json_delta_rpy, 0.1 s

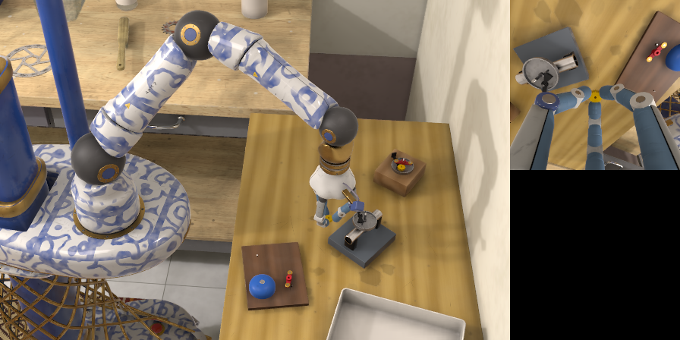R 560 33 994, 0 -1 -100, -98 -18 0, 13, tips 0 -14 147, 13 8 146, -12 7 146. Base. Camera 624 -995 2143, -15 69 -71, 98 21 0

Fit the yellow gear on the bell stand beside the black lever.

{"arm": {"position": {"x": 16.7, "y": 6.0, "z": 4.1}, "grip": 0.00}}
